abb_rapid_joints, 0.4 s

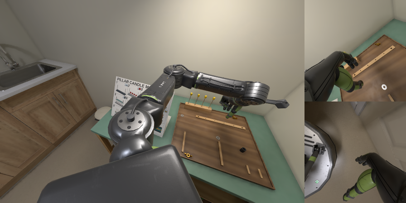R joints 20 28 -109 30 106 -22 22, 123 -333 437, -71 23 -67, 61 -28 -74, 96, tips 15 -12 123, 21 106 124, 4 106 125, -13 107 122, -28 104 102. L joints 88 50 -87 99 52 -96 95, 548 316 1013, -1 1 -100, -65 -76 0, 45, tips 15 -17 125, 24 -77 126, 6 -77 125, -10 -40 66, -21 -39 60. Torso joints 450. Base. Head 73 42. Camera 47 80 1426, 22 71 -67, 96 -29 0
T_ROB_R: MoveAbsJ [19.8,27.7,-108.7,30.4,105.5,-21.7,22.3], vmax, fine, tool0;
T_ROB_R: g_MoveTo 96.0;
T_ROB_R: Set_thumb [15.0,-12.1,123.1];
T_ROB_R: Set_index [21.1,105.7,124.2];
T_ROB_R: Set_middle [4.0,106.4,125.3];
T_ROB_R: Set_ring [-12.5,106.7,121.6];
T_ROB_R: Set_little [-28.1,104.4,102.2];
T_ROB_L: MoveAbsJ [88.3,50.3,-87.5,98.5,52.3,-96.1,95.1], vmax, fine, tool0;
T_ROB_L: g_MoveTo 45.1;
T_ROB_L: Set_thumb [15.0,-16.8,124.7];
T_ROB_L: Set_index [24.1,-76.9,125.6];
T_ROB_L: Set_middle [6.1,-76.8,125.4];
T_ROB_L: Set_ring [-9.9,-39.9,66.0];
T_ROB_L: Set_little [-21.0,-38.8,59.8];
Set_torso [450.0];
Set_base [0.0,0.0,0.0];
Set_head [72.9,41.8];

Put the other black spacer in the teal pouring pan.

T_ROB_R: MoveAbsJ [19.4,27.3,-108.0,29.5,106.1,-21.9,21.2], vmax, fine, tool0;
T_ROB_R: Set_thumb [14.9,-12.0,123.1];
T_ROB_R: Set_index [21.1,105.6,124.3];
T_ROB_R: Set_ring [-12.6,106.7,121.6];
T_ROB_L: MoveAbsJ [81.5,34.2,-90.6,87.4,47.5,-92.2,102.4], vmax, fine, tool0;
T_ROB_L: g_MoveTo 45.6;
T_ROB_L: Set_thumb [15.1,-16.8,124.7];
T_ROB_L: Set_index [24.0,-77.3,125.5];
T_ROB_L: Set_middle [6.1,-76.9,125.4];
T_ROB_L: Set_ring [-10.0,-40.0,66.1];
T_ROB_L: Set_little [-20.7,-38.7,59.8];
Set_torso [451.1];
Set_base [-0.1,0.0,0.0];
